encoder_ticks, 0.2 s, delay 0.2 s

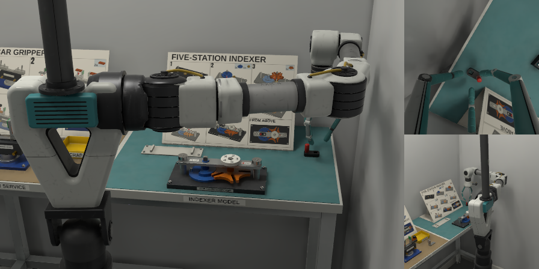R joints 83 88 -78 76 -91 91 86, 443 -630 61, 0 0 -100, 13 99 0, 45, tips 0 -29 199, 25 14 199, -25 15 200. Torso joints 314. Base. Camera -999 -286 766, 90 0 -43, -1 -100 -2
2998,3047,1159,2917,1010,3086,3024,45,0,-29,199,25,14,199,-25,15,200,314,0,0,2048

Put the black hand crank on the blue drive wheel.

2981,3047,1149,2918,1015,3059,3026,45,0,-29,199,25,14,200,-25,15,200,314,0,0,2048
